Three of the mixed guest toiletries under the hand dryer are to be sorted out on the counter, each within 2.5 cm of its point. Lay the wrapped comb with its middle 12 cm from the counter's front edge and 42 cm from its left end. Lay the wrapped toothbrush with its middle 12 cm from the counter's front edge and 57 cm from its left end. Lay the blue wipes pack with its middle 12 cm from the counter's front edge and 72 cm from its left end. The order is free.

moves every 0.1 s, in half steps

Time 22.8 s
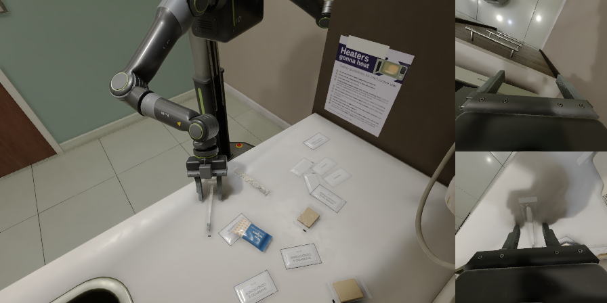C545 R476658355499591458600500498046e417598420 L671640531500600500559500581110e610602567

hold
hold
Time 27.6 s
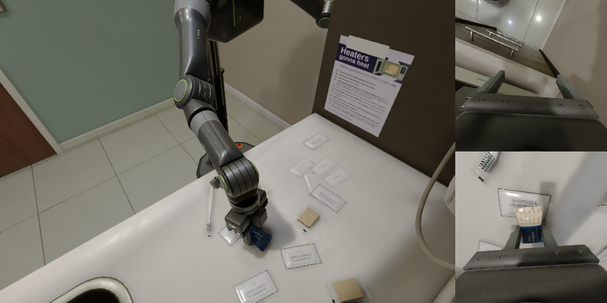C545 R505658326512599492559500581037e470594397 L671640531500600500559500581110e610602567

hold
hold
R499496504
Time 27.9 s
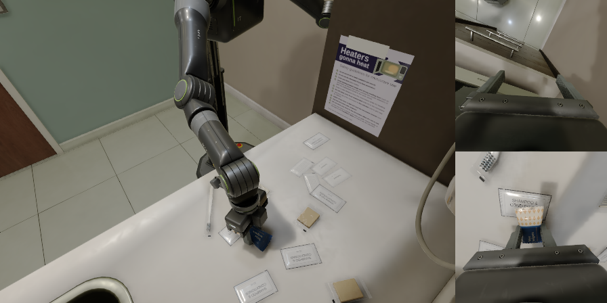C545 R505658325511599491559500581037e470594398 L671640531500600500559500581110e610602567

R499486504
R499474504
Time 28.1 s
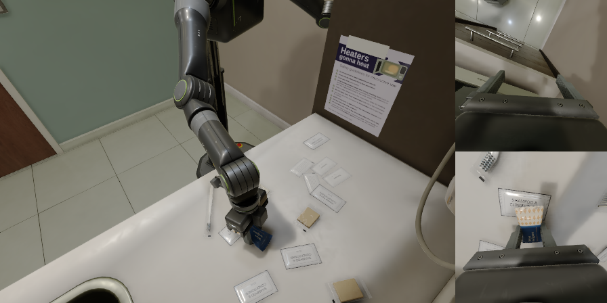C545 R505657326511599491559500581037e469594398 L671640531500600500559500581110e610602567

R499460504500500500503
R499452504
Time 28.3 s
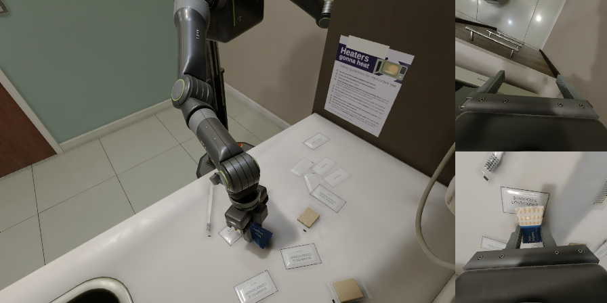C545 R505654326511599491559501581037e468593397 L671640530500600500559500581110e610602567

R497452503
R497460503
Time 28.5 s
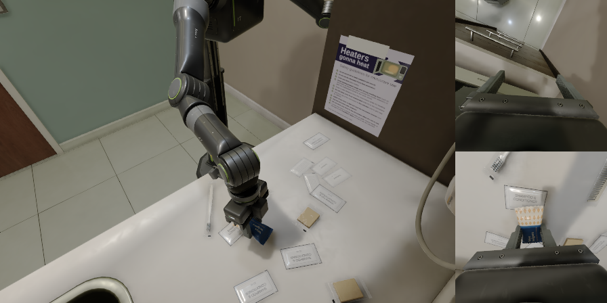C545 R505648326511599491559501581039e466592396 L671640531500600500559500581110e610602567

R499478504
R499492504498500499497
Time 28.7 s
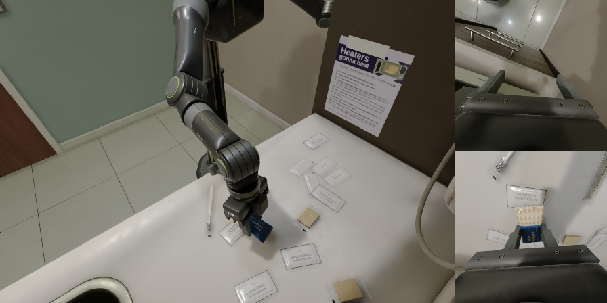C545 R505646326511599491559501581040e465591396 L671640531500600500559500581110e610602567

hold
R497496503501500498496
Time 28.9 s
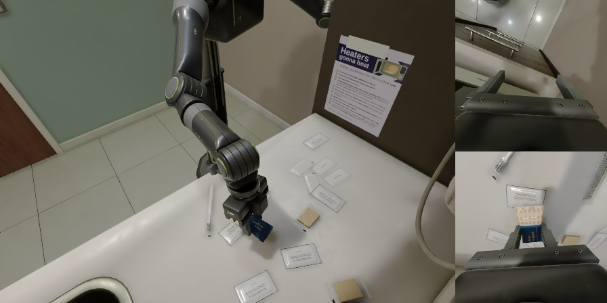C545 R505646326511599491559501581040e465592396 L671640531500600500559500581110e610602567

R500496503501500498509
R500496503500500500500
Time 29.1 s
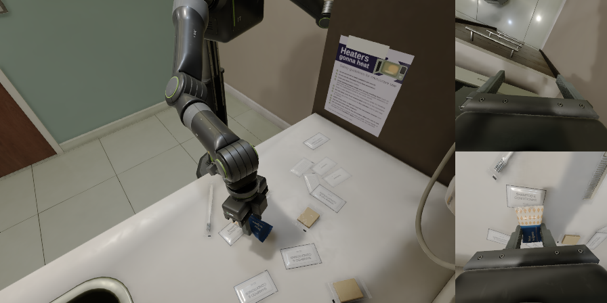C545 R505646326512599492559500581036e465591396 L671640531500600500559500581110e610602567

hold
hold
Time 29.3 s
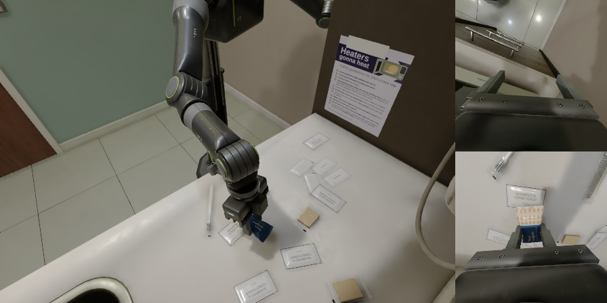C545 R505646326512599492559500581036e465591396 L671640531500600500559500581110e610602567

R499498504
hold
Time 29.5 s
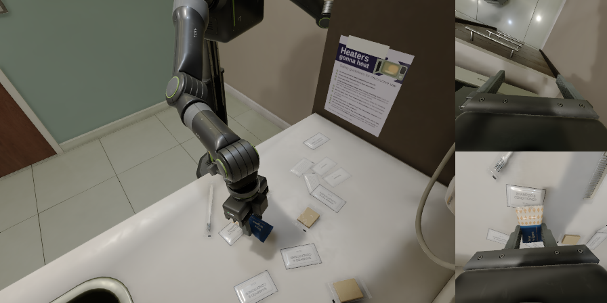C545 R505646326512599492559500581039e465591396 L671640531500600500559500581110e610602567

hold
hold
hold
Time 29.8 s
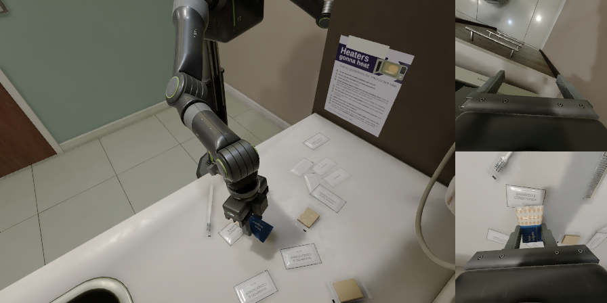C545 R505646326512599492559500581039e465591396 L671640531500600500559500581110e610602567

R471496504500504500500
R438496506500510500500
